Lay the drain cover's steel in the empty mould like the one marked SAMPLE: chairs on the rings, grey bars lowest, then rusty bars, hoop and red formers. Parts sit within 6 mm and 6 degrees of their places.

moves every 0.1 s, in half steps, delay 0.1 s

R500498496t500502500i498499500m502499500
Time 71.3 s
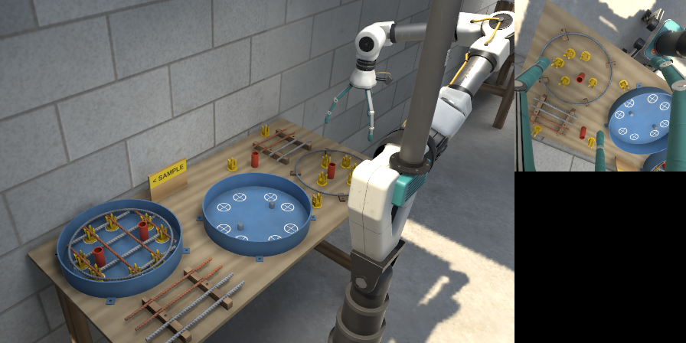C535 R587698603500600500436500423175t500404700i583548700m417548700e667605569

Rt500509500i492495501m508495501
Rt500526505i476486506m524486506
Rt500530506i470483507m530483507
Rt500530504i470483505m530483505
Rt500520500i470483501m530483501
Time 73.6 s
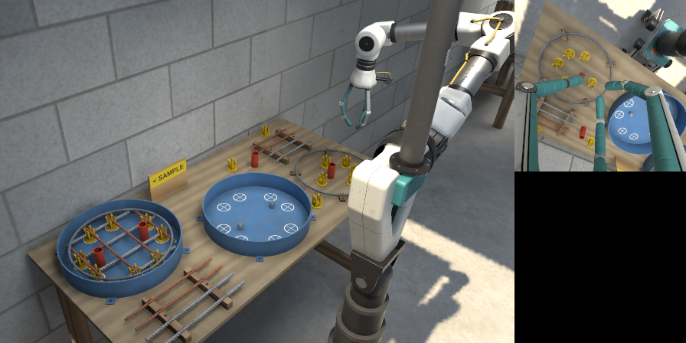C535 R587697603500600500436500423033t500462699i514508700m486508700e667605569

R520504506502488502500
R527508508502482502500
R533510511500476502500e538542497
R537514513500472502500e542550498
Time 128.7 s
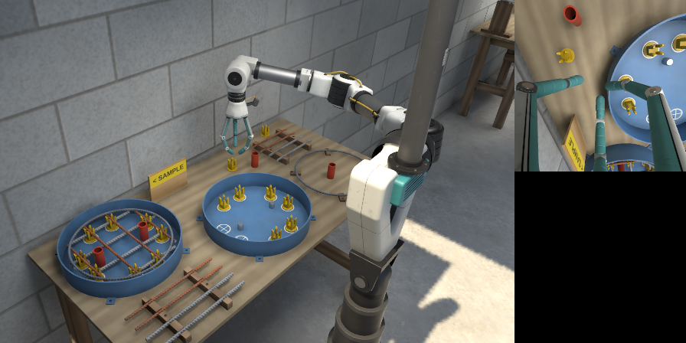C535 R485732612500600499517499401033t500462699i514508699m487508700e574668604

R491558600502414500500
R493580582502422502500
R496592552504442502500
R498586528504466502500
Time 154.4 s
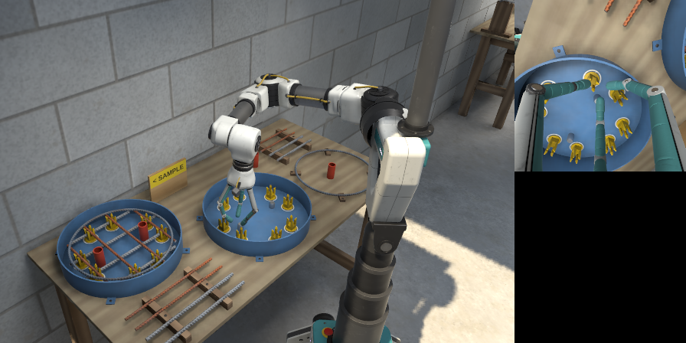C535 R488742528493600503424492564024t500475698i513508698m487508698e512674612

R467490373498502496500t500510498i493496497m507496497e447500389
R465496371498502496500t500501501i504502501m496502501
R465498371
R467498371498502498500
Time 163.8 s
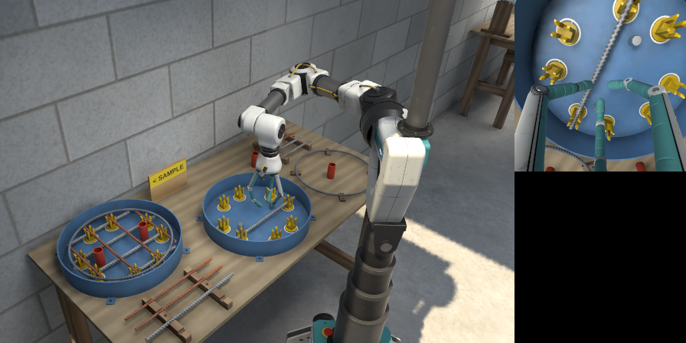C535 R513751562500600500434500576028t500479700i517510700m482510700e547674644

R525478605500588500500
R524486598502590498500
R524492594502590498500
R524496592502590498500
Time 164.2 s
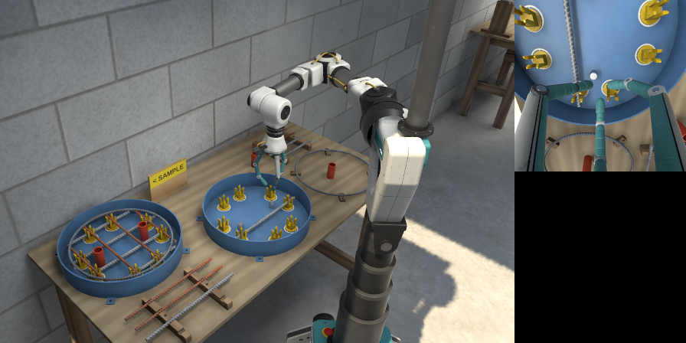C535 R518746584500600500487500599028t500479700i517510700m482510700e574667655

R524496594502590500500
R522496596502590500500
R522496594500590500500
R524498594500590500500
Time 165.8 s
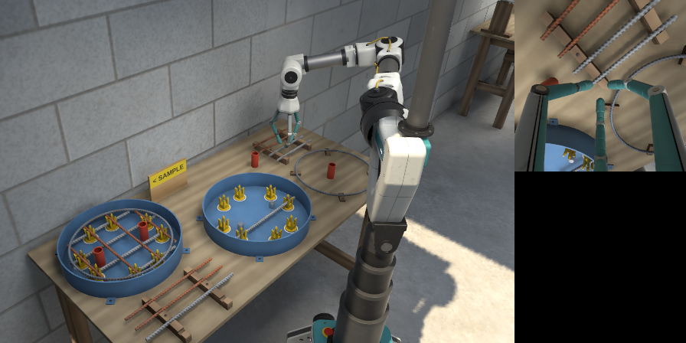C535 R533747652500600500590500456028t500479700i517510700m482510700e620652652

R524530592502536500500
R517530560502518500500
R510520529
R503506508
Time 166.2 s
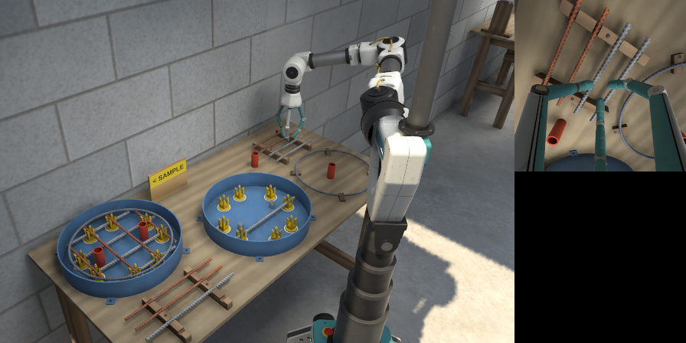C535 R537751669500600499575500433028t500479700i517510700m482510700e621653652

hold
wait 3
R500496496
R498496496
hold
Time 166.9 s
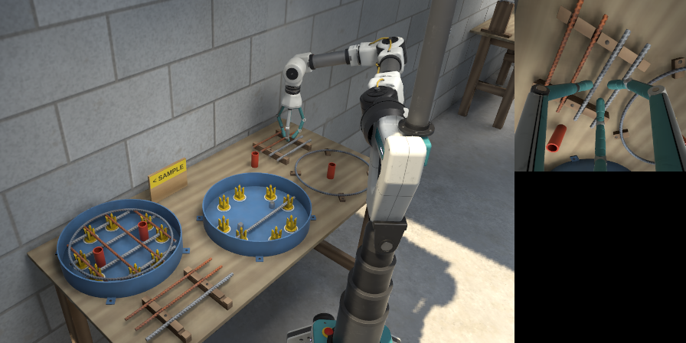C535 R537752671500600500574500433028t500479700i517510700m482510700e621653652

hold
hold
R500514496
R501534494
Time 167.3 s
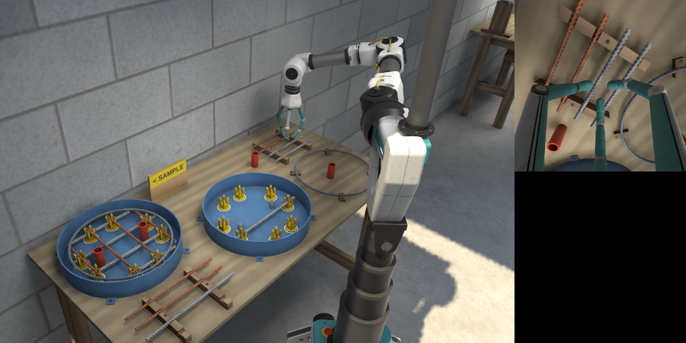C535 R537752670500600500574500433028t500479700i517510700m482510700e621653652

R501554494
R500562496
R500554500
R498540502
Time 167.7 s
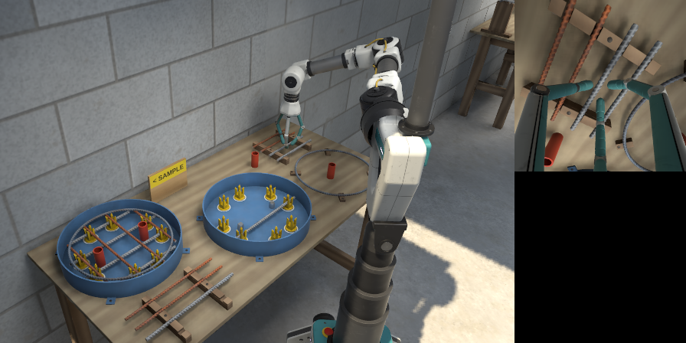C535 R537762670500600500574500433028t500479700i517510700m482510700e618653653

R498522502
hold
hold
hold
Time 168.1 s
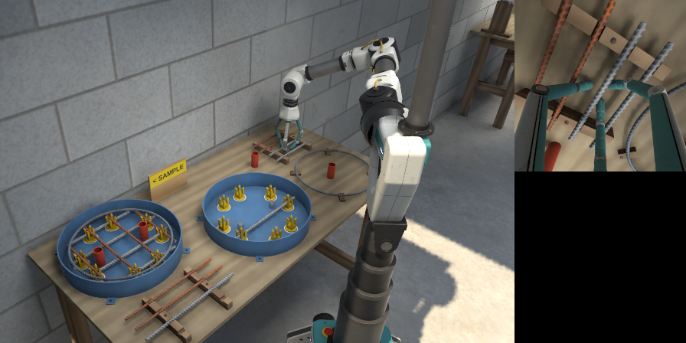C535 R536766671500600500574500433028t500479700i517510700m482510700e615654654

Rt500504500i498498500m503498500
Rt500506500i496497500m505497500
Rt500506500
Rt500506500i496498500m505497500
Rt500506500i495498500m505497500
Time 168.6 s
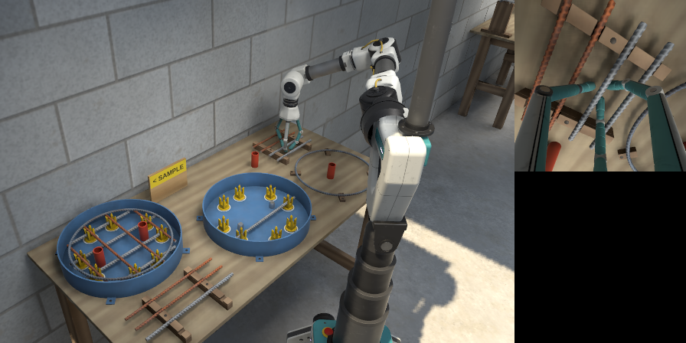C535 R536766671500600500574500433017t500486700i514508700m487508700e615654654

Rt500506500i496498500m505497500
Rt500506500i496498500m505497500
Rt500506500i496497500m505497500
Rt500505500i496497500m505497500
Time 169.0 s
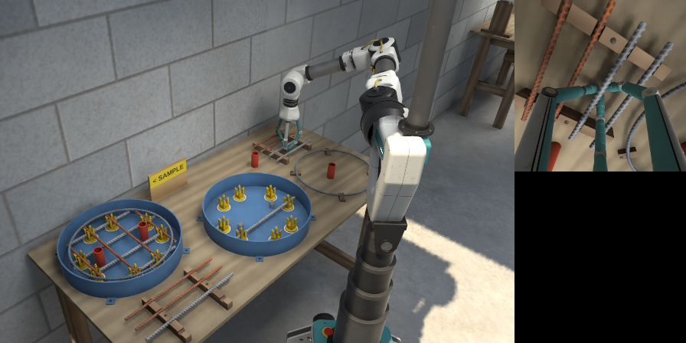C535 R536766671500600500574500433005t500492700i509506700m492505700e615654654

Ri496497500
R502494496i495497500
R502482496t500506498i495497498m506496497
R501464494t500511496i489494495m513492494
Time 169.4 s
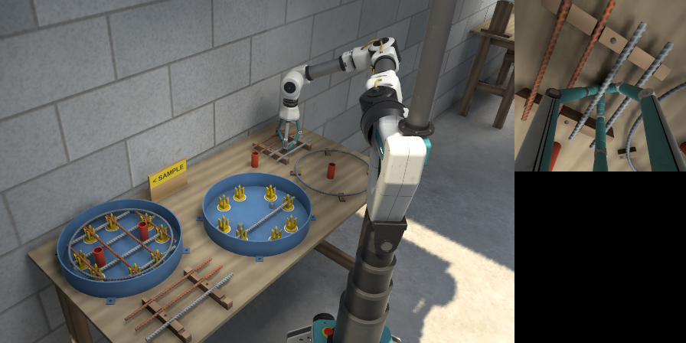C535 R536766671500600500574500433000t500495701i506503701m495504701e616654654

R493438485t500517493i483490491m519488491e512502497
R484418471t500517493i482489491m520488490
R469416445
R455428418502500502500
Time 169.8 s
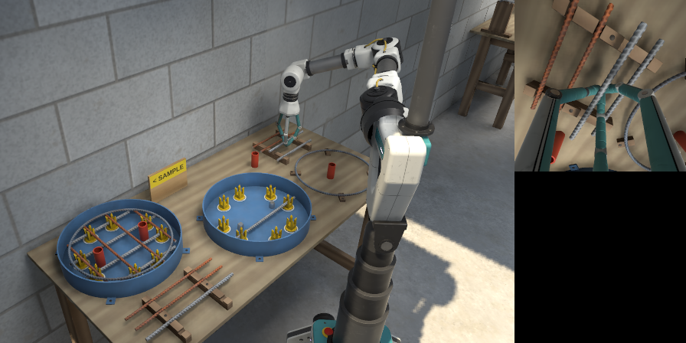C535 R534756668500600500574500433000t500496700i505503699m496504700e618654653

R444448399
R439464390502500502500
R437476388502500502500
R436484386502500502500
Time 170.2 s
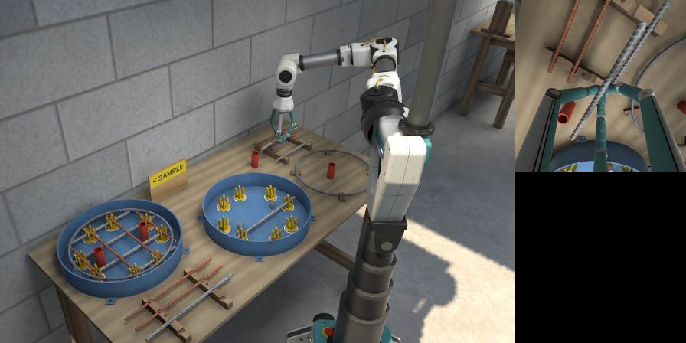C535 R526748653499600501574502433000t500496700i505503699m496504700e614654654

R436490386502500502500
R438494386502500504500
R438496386502500504500
R438496386504500504500
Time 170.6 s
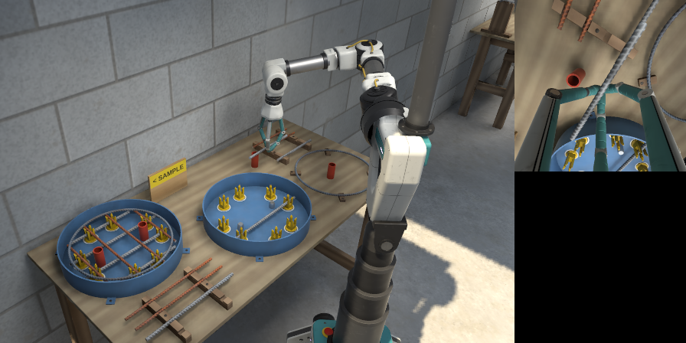C535 R514746634497600503574504433000t500496700i505503699m496504700e600658656

R438498384
R436498384502500504500
R438498386502500504500
R438500386504500504500e385526478
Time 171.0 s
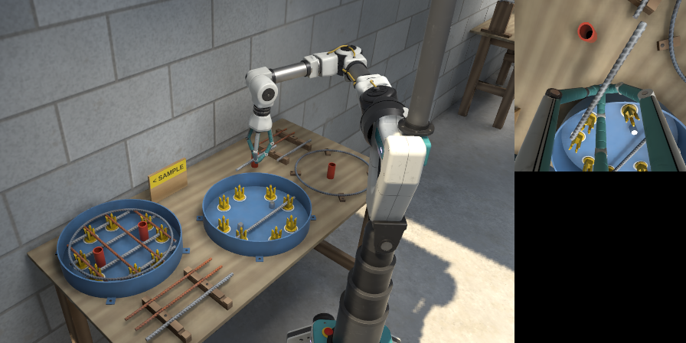C535 R501746611495600505574507433000t500496700i505503699m496504700e577665655

R438504386e380524470
R437508388504500502500e381522462
R441516395502500502500
R448526403
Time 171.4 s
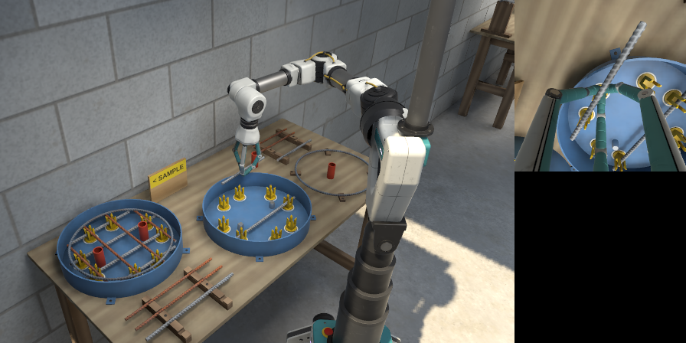C535 R490748592493600507574509433000t500496700i505503699m496504700e554670648

R464538431500500502500
R482542458
R493530483
hold
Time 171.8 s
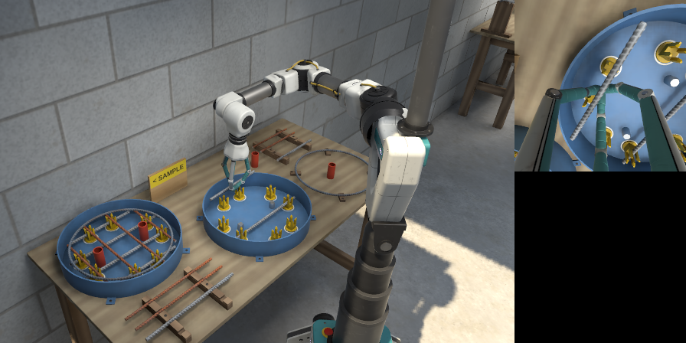C535 R483755580493599507574510433000t500496700i505503699m496504700e545674643

hold
hold
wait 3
R504496500
hold
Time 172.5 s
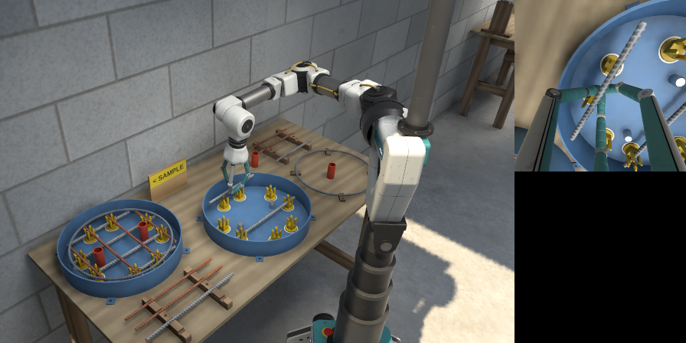C535 R483756580492599507574510433000t500496700i505503699m496504700e545674643

hold
hold
hold
R502508498502502500500
R500522498502504500500
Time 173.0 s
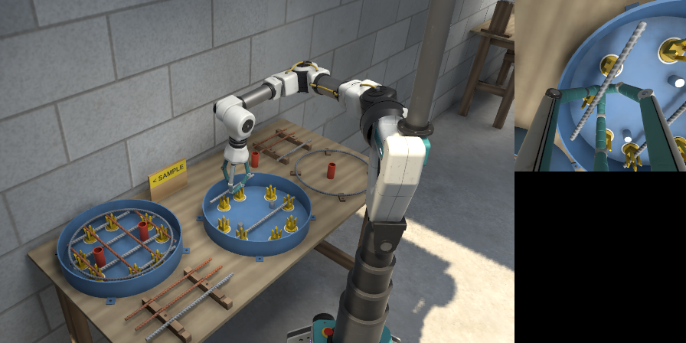C535 R483756580492599507574510433000t500496700i505503699m496504700e545674643

R500536498
R500542498
R502540498
R502532498
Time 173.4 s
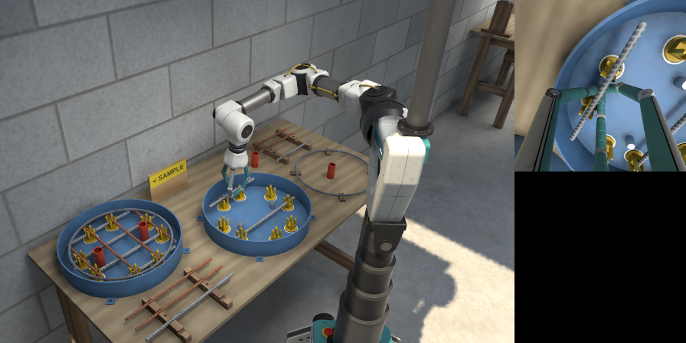C535 R483761581493599508573511432000t500496700i505503699m496504700e545676642

R502518498
hold
hold
hold
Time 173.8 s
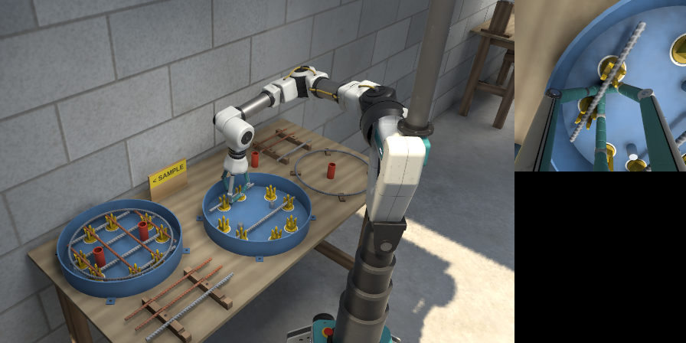C535 R483766581492599507573511432000t500497700i505503699m496504700e545678642

R502498498t500513494i485491493m516489492
Rt500501497i496497496m504496496
Rt500488499i508504499m491504499
Rt500484500i513507500m486507500
hold
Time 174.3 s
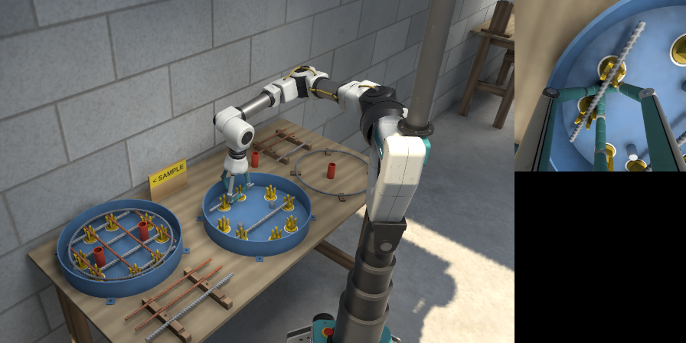C535 R483766581492599507573511432000t500493698i506503698m495504698e545678642

hold
Rm496502501
hold
R504496496m497501500
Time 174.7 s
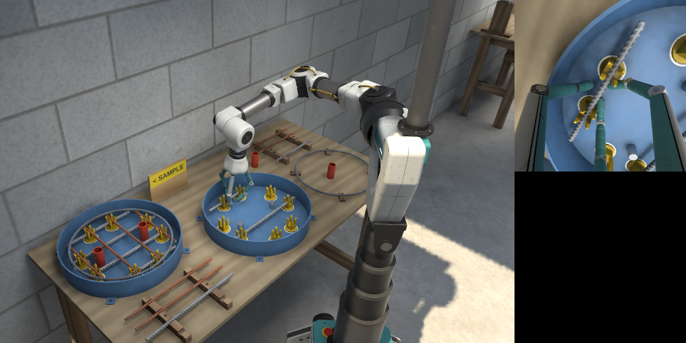C535 R483766581492599507573511432026t500480699i517510699m484510699e545678642

R507490493
R507474493m497501500
R505450494m500499500
R508424503m501499500e511466513
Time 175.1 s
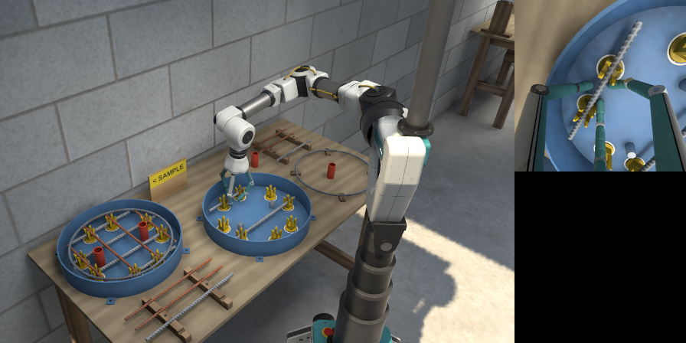C535 R484764580492599507573511432029t500480699i518510699m481511699e545678642

R517402515
R529394535498500500500
R545402556498500498500
R560420575
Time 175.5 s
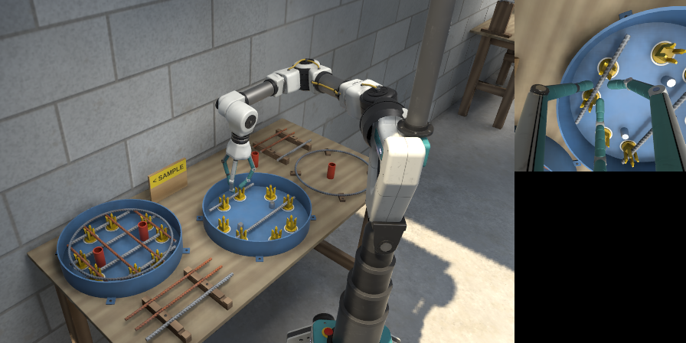C535 R487747584492599507572511432028t500480699i518510699m482510699e552669647

R569440588498500496500
R574458595496500496500
R576472597496498496500
R578484599
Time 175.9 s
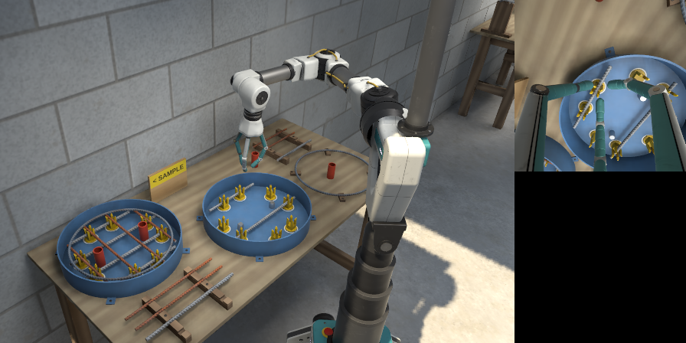C535 R497738598494600506573508432028t500480699i518510699m482510699e567665653

R578492601498498496500
R578494601498500496500
R578496601498500496500
R578496599498500496500
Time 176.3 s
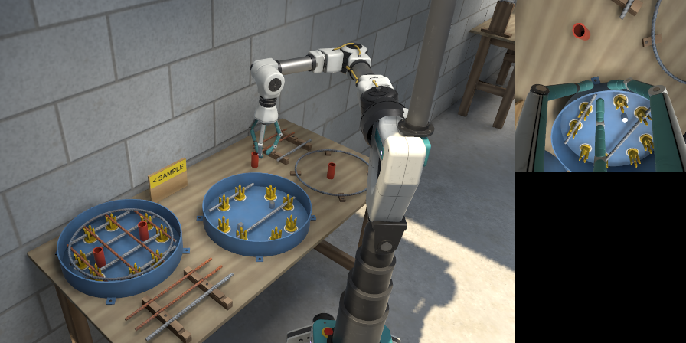C535 R510736616496600504574506433028t500480699i518510699m482510699e591660657

R578498601498500498500e616476484
R578500601498500498500e610480479
R578504601498500498500e598486476
R578508599498500496500
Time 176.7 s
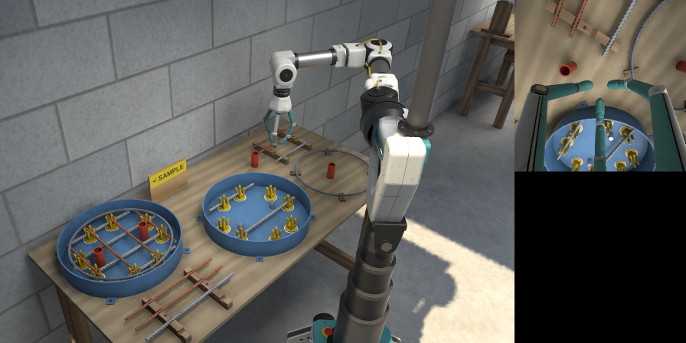C535 R524736634497600502574503433028t500480699i518510699m482510699e612656654

R576514599
R574528597498500498500
R572544591
R558560573e531500487
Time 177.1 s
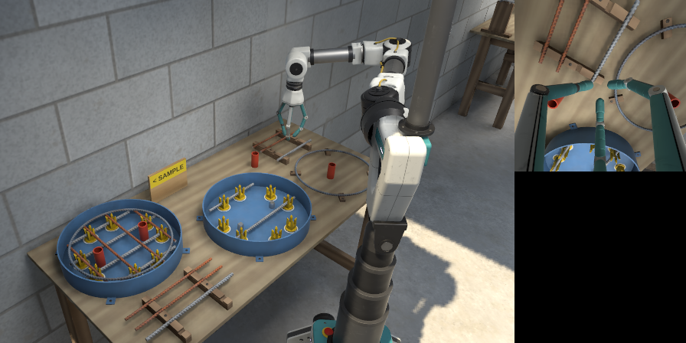C535 R539740654499600500574501433028t500480699i518510699m482510699e629652649

R540570550500498498500
R520558524
R507534509
hold
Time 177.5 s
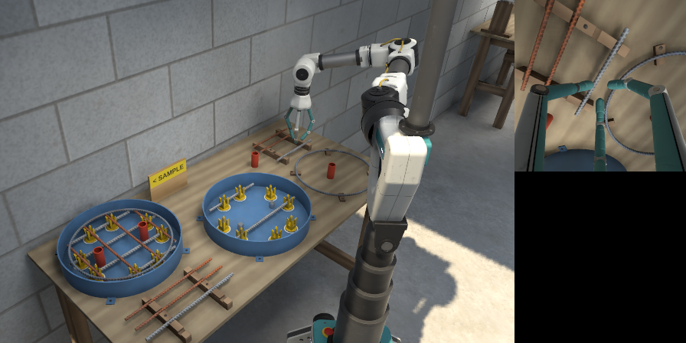C535 R546751663500600499574499433028t500480699i518510699m482510699e630652649

hold
R500498496
hold
R500506496
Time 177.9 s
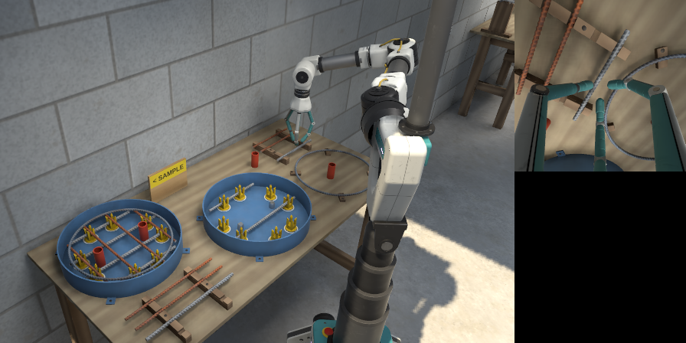C535 R546752663500600500574500433028t500480699i518510699m482510699e630652649

R498524496
R497544494
R496558496
R496558498
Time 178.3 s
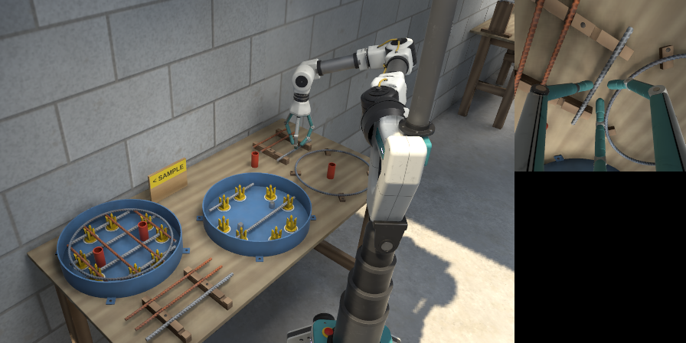C535 R545758663500600500575500433028t500480699i518510699m482510699e628653649

R498548502e481514508
R498532500
R498514500
hold
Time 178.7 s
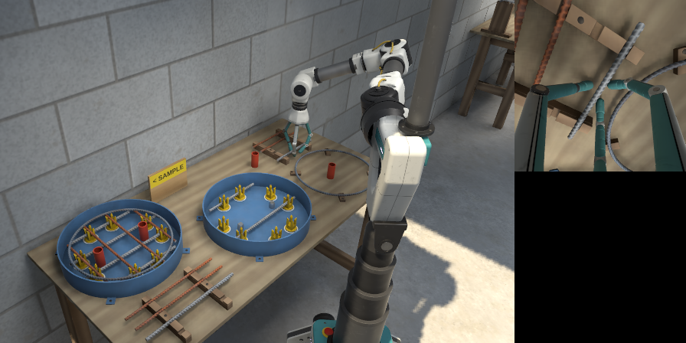C535 R545766663501600500575499433028t500480699i518510699m482510699e625654651

R500498498
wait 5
R498498498
hold
hold
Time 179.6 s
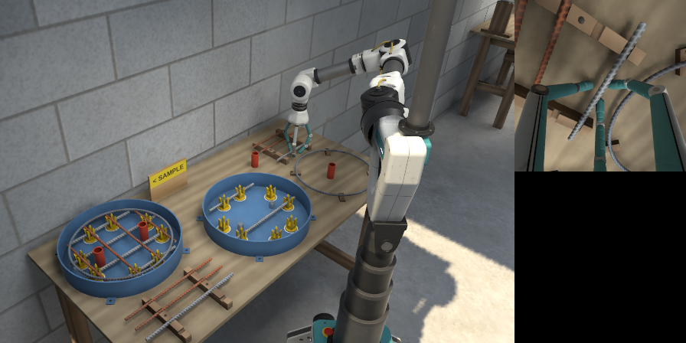C535 R544766663500600500574500433028t500480699i518510699m482510699e624655651

hold
R502496496
Rt500502500i498499500m502499500
Rt500504500i496498500m504498500
Rt500504500
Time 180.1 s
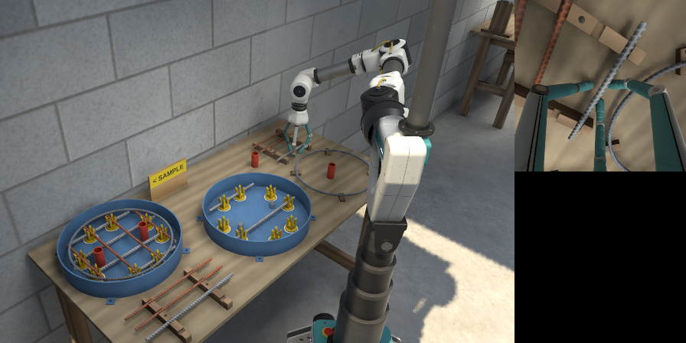C535 R544766663500600500575500433024t500482699i516509699m484509699e624655651

Rt500504500i497498500m504498500
Rt500504500i497498500m504498500
Rt500504500i497498500m504498500
Rt500504500i497498500m504498500
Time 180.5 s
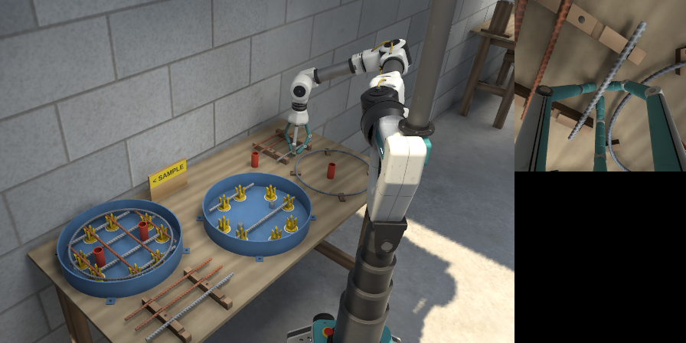C535 R544766663500600500575500433015t500487699i513507699m488507699e624655651

Rt500504500i497498500m504498500
Rt500504500i497498500m504498500
Rt500504500i497498500m504498500
Rt500504500i496498500m504498500
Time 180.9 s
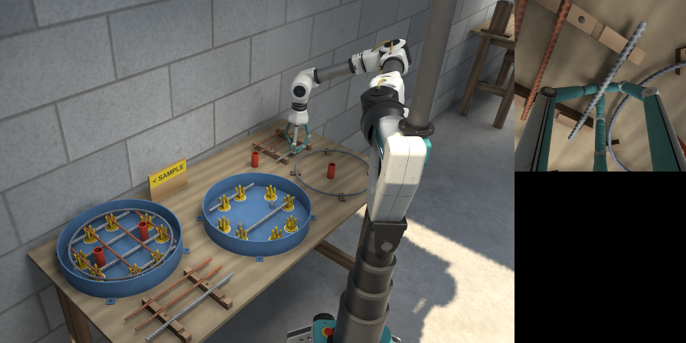C535 R544766663500600500574500433005t500492699i509505699m493504699e624655651

Rt500504500m504498500
R500494498t500504500i496498500m504498500
R500482498i496498500
R500464496
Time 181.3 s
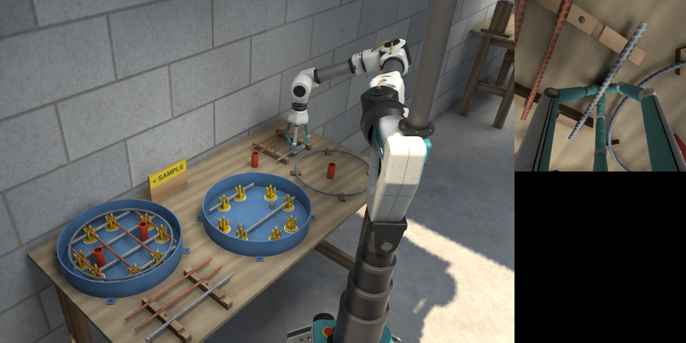C535 R544766663500600500575500433000t500494700i506504700m495504700e624655651

R495438486t500506497i494496497m507495496
R487422469t500511495i488493493m514491493
R473418439502500502500t500515493i483490491m518488490e502500498
R461430414m518489491e492506503
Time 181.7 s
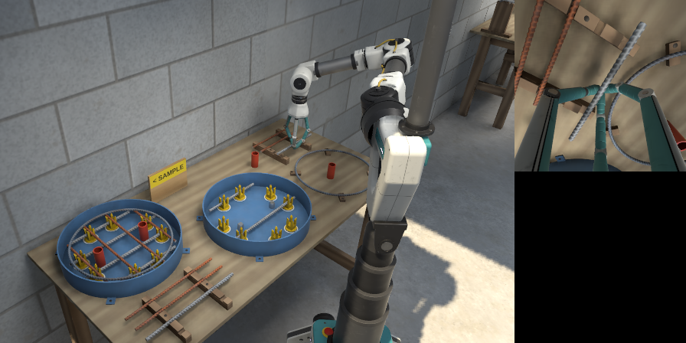C535 R543756660500600500574500433000t500495699i505503699m496503699e627653650

R455448396
R454464386502500500500
R456476380502500502500t500513495
R459484376
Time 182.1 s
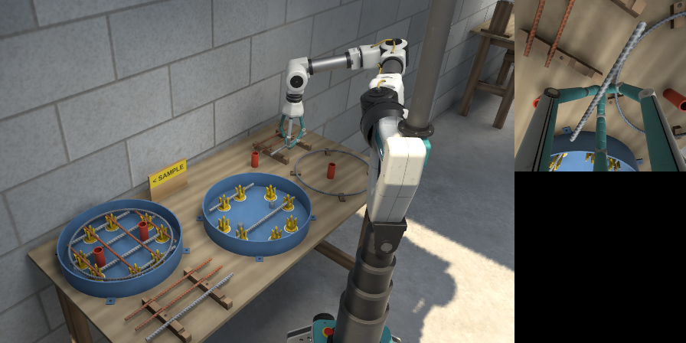C535 R535747642499600502574502433000t500496699i505503699m497504699e623654651

R465490374502500502500
R467494375502500502500
R471496373
R475496373500500502500
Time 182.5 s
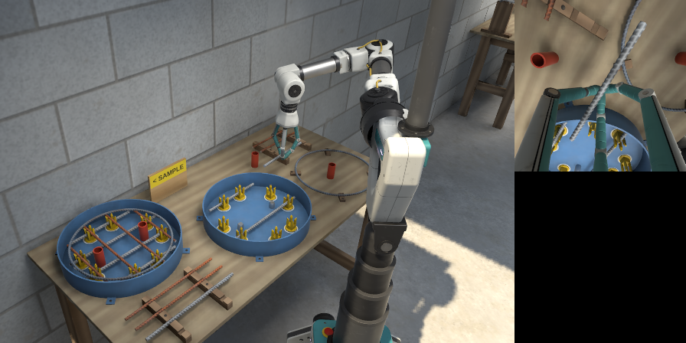C535 R528746621497600503574504433000t500496699i505503699m497504699e611656655

R479498370500500504500
R483498370502500504500
R487498368e380530498
R491496371502500502500e372528489
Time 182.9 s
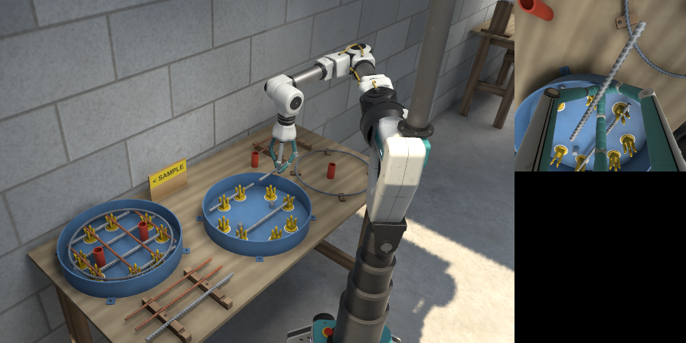C535 R524746598495600504574506433000t500496699i505503699m497504699e593661657

R497496369502500502500e362526476
R501498370502500502500e358528468
R505500370502500502500e351528453
R509502370502500502500
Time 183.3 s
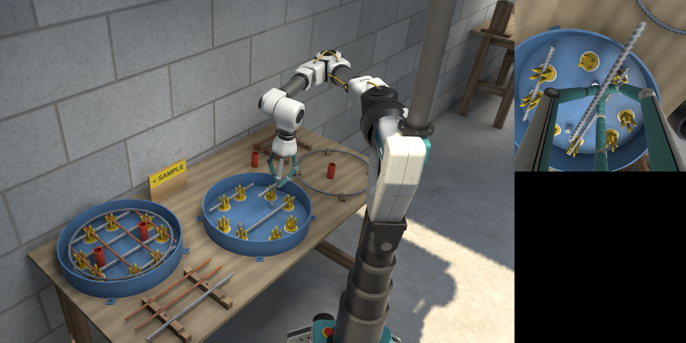C535 R523746576494600505574508433000t500496699i505503699m497504699e567667653

R513506371502500502500
R517510371
R519518377500500502500
R519526391
